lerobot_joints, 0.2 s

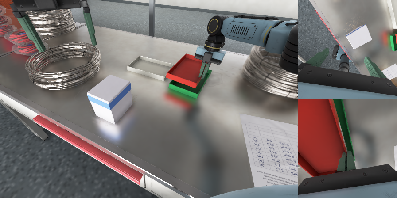R joints 94 46 -107 51 110 -86 54, 538 -432 80, -10 14 -98, -78 -62 0, 3. L joints 119 15 -99 72 -63 98 -123, 483 62 318, 0 0 -100, 0 -100 0, 110. Torso joints 241. Camera 99 -25 456, 68 -22 -70, -31 -95 0
{"right_j1.pos": 94.0, "right_j2.pos": 46.1, "right_j3.pos": -107.3, "right_j4.pos": 51.4, "right_j5.pos": 109.6, "right_j6.pos": -86.1, "right_j7.pos": 54.3, "right_grip.pos": 3, "left_j1.pos": 119.2, "left_j2.pos": 14.8, "left_j3.pos": -98.7, "left_j4.pos": 71.9, "left_j5.pos": -62.9, "left_j6.pos": 97.9, "left_j7.pos": -123.1, "left_grip.pos": 100, "t1.pos": 241.3}

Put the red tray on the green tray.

{"right_j1.pos": 94.1, "right_j2.pos": 46.8, "right_j3.pos": -107.3, "right_j4.pos": 52.5, "right_j5.pos": 109.5, "right_j6.pos": -85.7, "right_j7.pos": 54.6, "right_grip.pos": 0, "left_j1.pos": 119.2, "left_j2.pos": 14.8, "left_j3.pos": -98.7, "left_j4.pos": 72.0, "left_j5.pos": -62.9, "left_j6.pos": 97.9, "left_j7.pos": -123.0, "left_grip.pos": 100, "t1.pos": 241.3}
